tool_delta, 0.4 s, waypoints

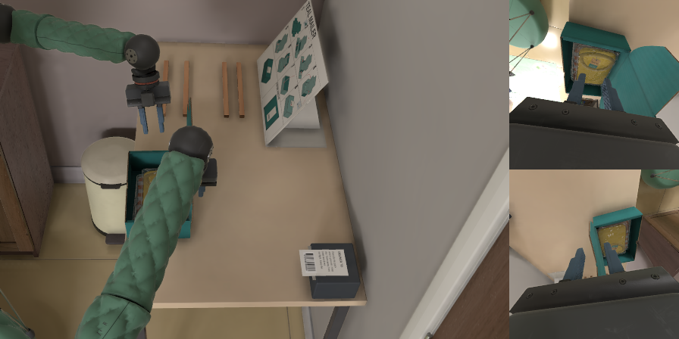R -60 1065 882, -2 97 26, -100 0 -9, 36. L -178 1137 1155, 14 92 -37, 99 -10 12, 32. Camera 2097, 6 74 67, 100 -8 0

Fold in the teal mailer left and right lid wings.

R501500499 L557547442509464495500
